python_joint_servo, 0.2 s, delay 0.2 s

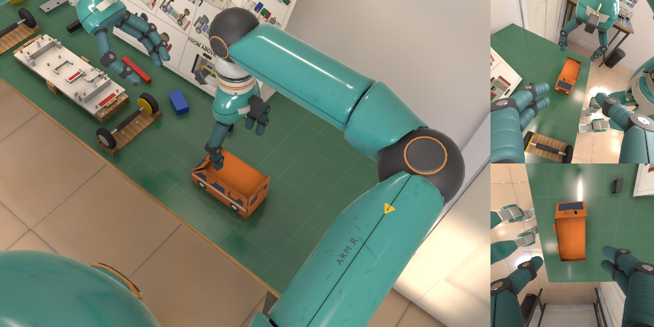R joints 126 49 -83 96 108 -91 87, 481 -59 167, -3 -6 -100, 97 -24 -2, 85, tips 0 -52 145, 12 51 147, -12 51 147. L joints 93 71 -50 85 -42 80 -136, 522 134 229, -18 -78 -59, -96 2 27, 66, tips 0 43 145, 12 -41 147, -12 -41 147. Torso joints 401. Base. Camera 13 -244 869, 52 18 -84, 40 -92 5
right.servo_j([2.205, 0.862, -1.448, 1.680, 1.885, -1.592, 1.525])
right.gripper.move(0.085)
right.move_thumb(0.000, -0.052, 0.145)
right.move_index(0.012, 0.051, 0.147)
right.move_middle(-0.012, 0.051, 0.147)
left.servo_j([1.620, 1.237, -0.876, 1.491, -0.738, 1.397, -2.382])
left.gripper.move(0.066)
left.move_thumb(0.000, 0.043, 0.145)
left.move_index(0.012, -0.041, 0.147)
left.move_middle(-0.012, -0.041, 0.147)
torso.move(0.401)
base.move(0.000, 0.000, 0.000)

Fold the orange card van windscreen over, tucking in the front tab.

right.servo_j([2.213, 0.861, -1.443, 1.672, 1.894, -1.606, 1.523])
right.move_thumb(0.000, -0.052, 0.146)
right.move_index(0.012, 0.051, 0.146)
right.move_middle(-0.012, 0.050, 0.147)
left.move_thumb(0.000, 0.042, 0.145)
